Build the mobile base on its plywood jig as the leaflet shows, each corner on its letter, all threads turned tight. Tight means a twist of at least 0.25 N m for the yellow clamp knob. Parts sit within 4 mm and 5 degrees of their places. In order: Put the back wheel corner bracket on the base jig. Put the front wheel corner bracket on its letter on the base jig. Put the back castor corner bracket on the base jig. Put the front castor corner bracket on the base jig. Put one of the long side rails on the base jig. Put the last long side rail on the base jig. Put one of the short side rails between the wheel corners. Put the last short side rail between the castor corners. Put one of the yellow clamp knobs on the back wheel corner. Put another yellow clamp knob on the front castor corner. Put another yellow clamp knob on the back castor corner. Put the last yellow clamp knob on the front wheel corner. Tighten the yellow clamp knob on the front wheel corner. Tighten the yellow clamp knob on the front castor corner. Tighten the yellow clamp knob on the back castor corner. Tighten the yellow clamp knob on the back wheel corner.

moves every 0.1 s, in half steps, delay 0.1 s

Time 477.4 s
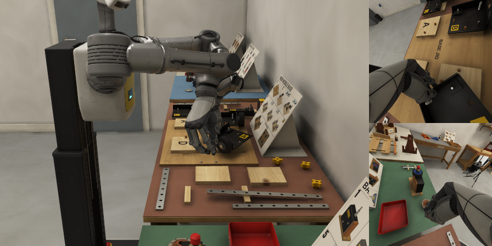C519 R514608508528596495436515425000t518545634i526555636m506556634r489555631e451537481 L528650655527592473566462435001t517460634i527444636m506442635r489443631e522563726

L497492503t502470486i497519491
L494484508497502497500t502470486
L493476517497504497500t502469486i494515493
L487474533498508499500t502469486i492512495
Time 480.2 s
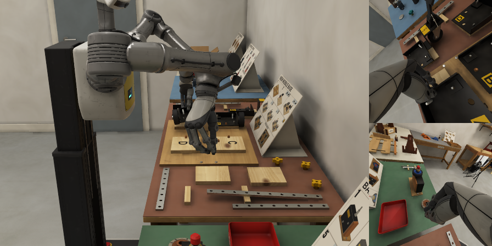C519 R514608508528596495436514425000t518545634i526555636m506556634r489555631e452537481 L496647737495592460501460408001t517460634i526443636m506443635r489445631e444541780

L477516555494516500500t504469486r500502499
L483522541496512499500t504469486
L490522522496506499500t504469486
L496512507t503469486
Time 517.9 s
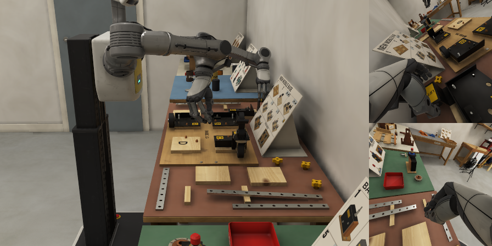C519 R515608574528596495436514425000t518545634i526555636m506556634r489555631e452537548 L595643768497600500502500600082t511498633i525400635m506400635r489400631e518574801

L506528500
L504522501
L498512501
hold
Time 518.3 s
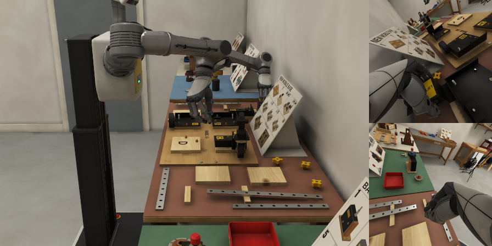C519 R515608574528596495436515425000t518545634i526555636m506556634r489555631e452537548 L597649767497600500502500600082t511498633i525400635m506400635r489400631e520580795

hold
hold
L496498501
hold
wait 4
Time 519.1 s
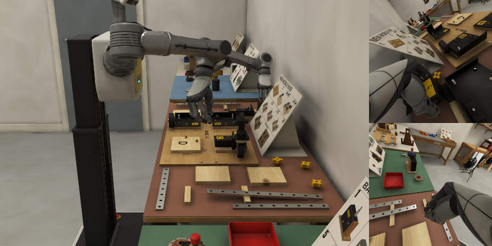C519 R515608574528596495436515425000t518545634i526555636m506556634r489555631e452537548 L597649767497600500502500600082t511498633i525400635m506400635r489400631e520581795

hold
L494498502
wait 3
Lt501495500i500506500m500504500r500504500
Lt501493500i500507500m500505500r500506500
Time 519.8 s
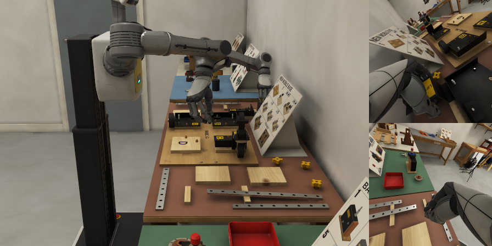C519 R515608574528596495436515425000t518545634i526555636m506556634r489555631e452537548 L597649768497600500502500600082t511498633i525400635m506400635r489400631e520580795

Li500507500m500505500
Lt501494500i500507500m500505500r500506500
Lt501494500i500506500m500505500r500506500
Li500506500m500505500
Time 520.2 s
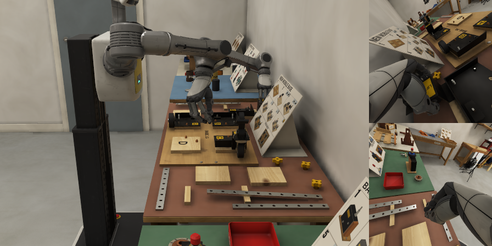C519 R515608574528596495436515425000t518545634i526555636m506556634r489555631e452537548 L597649768497600500502500600066t512490633i525409635m506407635r489408631e520580795

Lt501495500i500506500m500505500r500505500
Lt501496500i500500501m500505500r500505500
Lt501496500m500505500r500505500
Lt501496500i500499500m500505500r500505500
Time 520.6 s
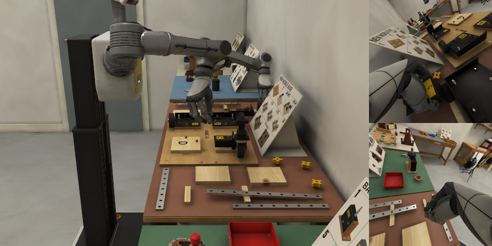C519 R515608574528596495436515425000t518545634i526555636m506556634r489555631e452537548 L597649767497600500502500600056t513484633i525412635m506413635r489414631e520580795

Lt500501501m500505501r500505500
Lm500505500r500505500
Lm500505500r500501500
Lm500506500r500499500
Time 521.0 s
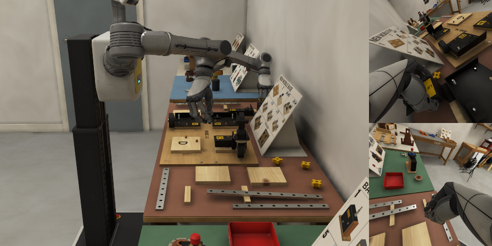C519 R515608574528596495436515425000t518545634i526555636m506556634r489555631e452537548 L597649768497600500502500600053t513485634i525411635m506419635r489419631e520580795

Lm500505500
Lm500505500
Lm500505500
Lm500505500
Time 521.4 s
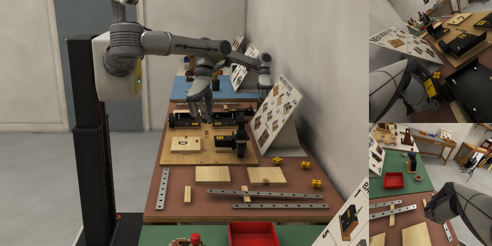C519 R515608574528596495436515425000t518545634i526555636m506556634r489555631e452537548 L597649768497600500502500600051t513485634i525412635m506425635r489418631e520580795

Lm500505500
Lt501488499i499506500m500503499r500501500
Lt502476496i499512499m500505498r500502500
Lt503467492i499517498m500507496r500504500
L495492497t502471493m500509496
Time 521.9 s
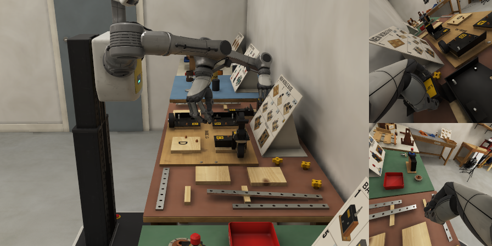C519 R515608574528596495436515425000t518545634i526555636m506556634r489555631e452537548 L597650768497600500502500600044t513482634i524416635m506428636r489419631e520580796

L494484495t502471493i500513498m499514496r500505499
L494470495500500500500t501473493r500505499
L496452499t501472493
L496446499t501472493
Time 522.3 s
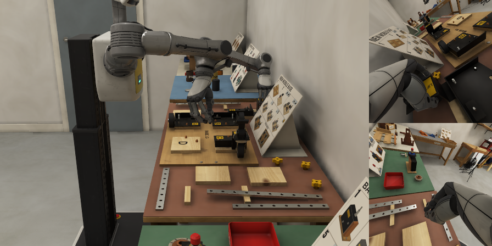C519 R515608574527596495436514425000t518545634i526555636m506556634r489555631e452537548 L597649768496600500503500600038t514479634i524420635m506428635r489421631e520579796

L496444499t501472493
L495458497t501471493
Lt501471492
L494488500t501471492
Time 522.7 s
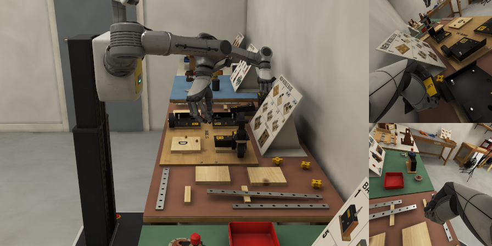C519 R515608574528596495436514425000t518545634i526555636m506556634r489555631e452537548 L597641768497600500502500600038t514479634i524420635m506429635r489423631e519574799

Lt501471492
Lt501471492
L493486498501500504500t500471493m500513496
Lt500471493
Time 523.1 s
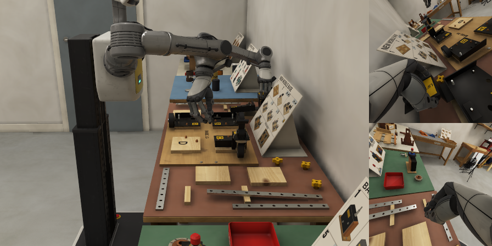C519 R515608574527596495436514425000t518545634i526555636m506556634r489555631e452537548 L597641768497600500502500600038t514479634i524420635m506429635r489423631e519574799

Lt500471492
Lt500471492
Lt500471492
Lt500471492
L493488498t499471492
Lt499471492
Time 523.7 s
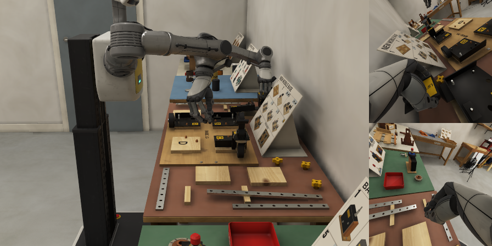C519 R515608574528596495436514425000t518545634i526555636m506556634r489555631e452537548 L597641768496600500502500600039t514479634i524420635m506429635r489423631e519574798

L491486499t499471492
Lt499471492
Lt499471492
Lt499471492
L495474497t499471492
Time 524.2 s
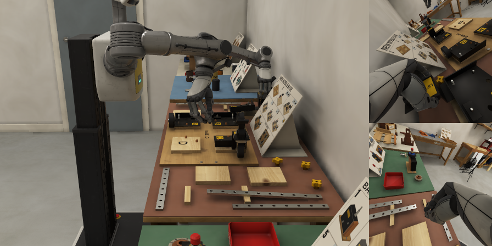C519 R515608574528596495436514425000t518545634i526555636m506556634r489555631e452537548 L597641768496600500502500600039t514479634i524420635m506429635r489423631e519574799

L493458498t498471492
L486430494502502501500t498471492
L473412487502506501500t498471492
L453408470501512502500t503470492m500510497r500503500
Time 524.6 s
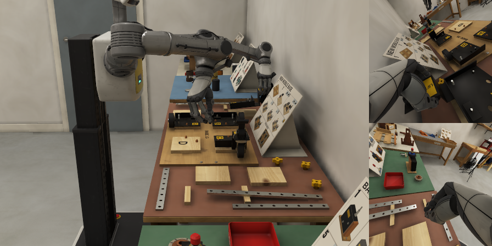C519 R515608575527596495436514425000t518545634i526555636m506556634r489555631e452537548 L596633767497600501503499600039t514479634i524420635m506429635r489423631e518570801

L435422457501518502500t503470492
L419448447502522501500t503470492e479452527
L414468443502526501500t503470492m500511496e478462523
L410484439501526504500t503470492e484474515
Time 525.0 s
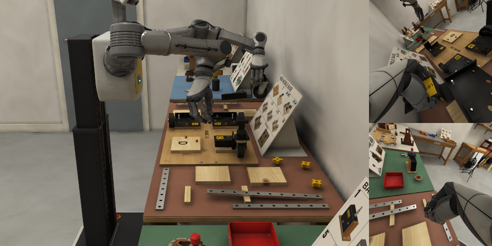C519 R515608574528596495436514425000t518545634i526555636m506556634r489555631e452537548 L582621758498600502517498599039t514479634i524420635m506428636r489423631e513557809

L410488439501526504500t503470492r500504499e488478510
L409490440501526504500t503470492e492484507
L409490440501528504500t503470492i499513498e496486501
L410490438501528504500t503470492r500503500e501488496
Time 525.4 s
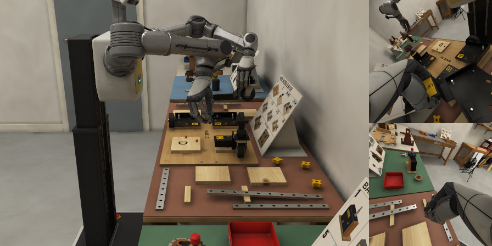C519 R515608574527596495436514425000t518545634i526555636m506556634r489555631e452537548 L562621745498600504537497593039t514479634i524420635m506429635r489424631e508551814

L412490437501526504500t503470492e509490487
L413490434503528503500t503470492e514488479
L414490432503528503500t503470492r500504499e519490473
L417490427503528503500t503470492e524492468
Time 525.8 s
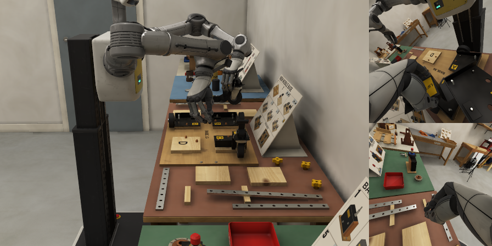C519 R515608574527596495436514425000t518545634i526555636m506556634r489555631e452537548 L547620733499600505553496585039t514479634i524420635m506429635r489423631e509549813

L421492426501526504500t503470492e529492458
L425490425503528503500t503470492e533492450
L426492422503528503500t503470492e537496443
L429490419503528503500t503470492e541496429
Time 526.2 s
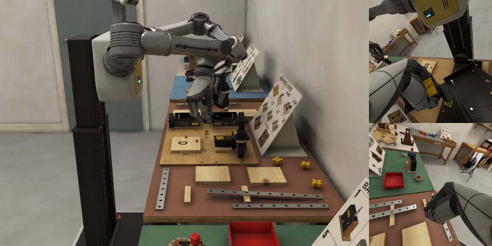C519 R515608574527596495436514425000t518545634i526555636m506556634r489555631e452537548 L531621718499600507568496573039t514479634i524420635m506429635r489424631e514547805

L431490417503526503500t503470492m500510497e541494423
L435490415502528501500t503470492e541498414
L438490414502528501500t503470492e538498407
L442490413503526503500t503470492e536500397
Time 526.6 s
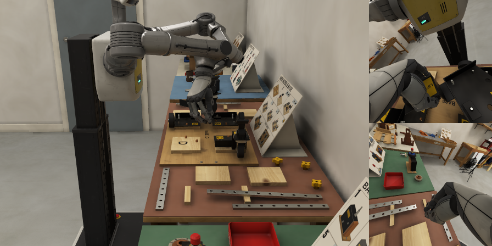C519 R515608574528596495436514425000t518545634i526555636m506556634r489555631e452537548 L518621701500600508581495558039t514479634i524420635m506429635r489424631e522547790

L443490411503526503500t503470492e531500390
L447490408502526501500t503470492e526502386
L449490407502526501500t503470492e518500382
L453488408502526501500t503470492
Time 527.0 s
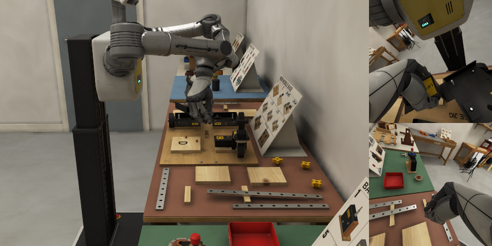C519 R515608574527596495436514425000t518545634i526555636m506556634r489555631e452537548 L505621679500600510592496539039t514479634i524420635m506429635r489424631e529547763

L455488407502526501500t503470492
L456490405502526501500t503470492
L455492407504526501500t503470492
L454492405504526501500t503470492
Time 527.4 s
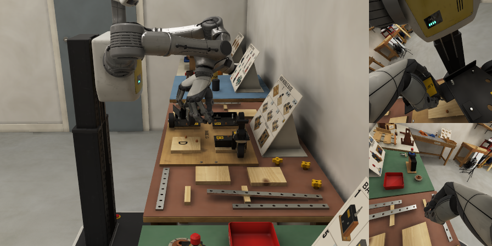C519 R515608574528596495436514425000t518545634i526555636m506556634r489555631e453537548 L498621662500599511597497523039t514479634i524420635m506429635r489424631e529549744

L455496407502526501500t503470492
L458512410502524501500t503470492
L462530422502522501500t503470492
L470554442502516499500t503470492
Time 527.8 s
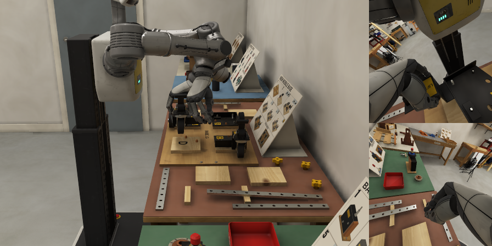C519 R515608574528596495436514425000t518545634i526555636m506556634r489555631e453537548 L489624642501599513600499505039t514479634i524420635m506429635r489424631e523553718

L481568464502510499500t503470492
L492560486501506498500t503470492
L498538499t503470492
L499514504t503470492
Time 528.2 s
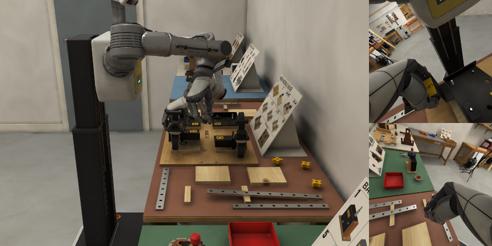C519 R515608574528596495436514425000t518545634i526555636m506556634r489555631e453537548 L486639635501599513600499498039t514479634i524420635m506429635r489424631e517565705

Lt503470492
Lt503470492
Lt503470492
Lt503470492
Lt503470492
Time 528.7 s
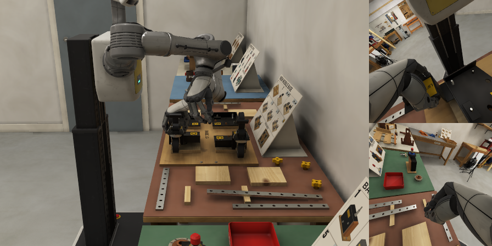C519 R515608574528596495436515425000t518545634i526555636m506556634r489555631e453537548 L486640635502599513600499498039t514479634i524420635m506429635r489424631e517565705

Lt503470492
Lt503470492
Lt503470492
L497490505503500497500t503470492
L499492504t503470492
L499498504505502496500t503470492
L499502504t503470492
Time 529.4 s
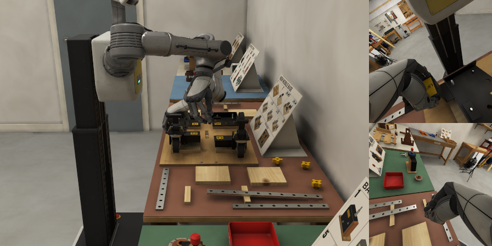C519 R515608574528596495436515425000t518545634i526555636m506556634r489555631e453537548 L486640636502599513600498498039t514479634i524420635m506429635r489424631e517565705

L497504503503500497500t503470492
L497504503t503470492
L497504503t503470492
L497504503t503470492
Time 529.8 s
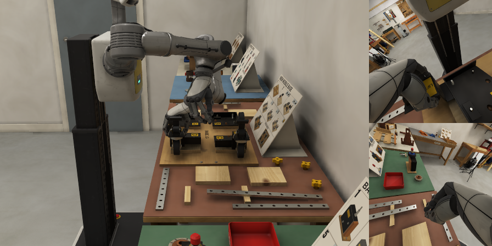C519 R515608574528596495436515425000t518545634i526555636m506556634r489555631e453537548 L486644636503599514600497498039t514479634i524420635m506429635r489424631e517567704

L496504501t503470492
L496502501t503470492
L497498503501500498500t503470492
Lt503470492
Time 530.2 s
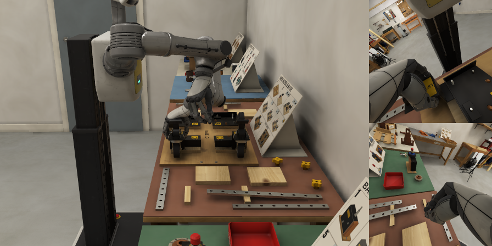C519 R515608574528596495436515425000t518545634i526555636m506556634r489555631e453537548 L486646636503599514600497497039t514479634i524420635m506429635r489424631e516568704

Lt503470492
Lt503470492
Lt503470492
Lt503470492
Lt503470492
L499488502501500498500t503470492
Lt503470492
L497498503t502477495i500510499m500508498r500502500
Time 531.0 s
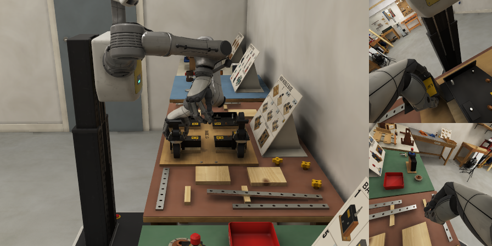C519 R515608574528596495436515425000t518545634i526555636m506556634r489555631e453537548 L486647636505599514600496497039t514479634i524420635m506429635r489424631e517568704

Lt500492499i500503500m500503500r500501500
Lt500501500i500499500m500499500r500499500
hold
Li500499500m500499499r500499500
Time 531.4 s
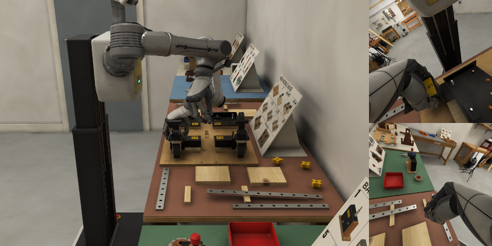C519 R515608574528596495436515425000t518545634i526555636m506556634r489555631e453537548 L486647636504599514600496497041t513481634i523419635m506428636r489424631e516568704

Lt500499500i500499500r500498500
Lt500502500i500496500m500497500r500497500
Lt499505500i501492500m500491500r500492500
Lt499509500i502487501m500484500r500489500
L499498502500500500500t498510500i502482500m500484500r500488500
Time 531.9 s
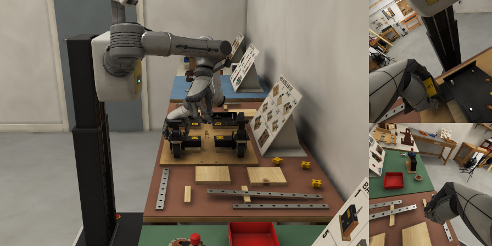C519 R515608574528596495436515425000t518545634i526555636m506556634r489555631e453537548 L486647636505599514600495497051t513485634i523414635m507421635r489417631e516568704

Lt498510500i502483500m500486500r500488500
Lt499509500i500490500m500488500r500489500
Lt499505500i500498500m500492500
Li500503500m500496500r500496500
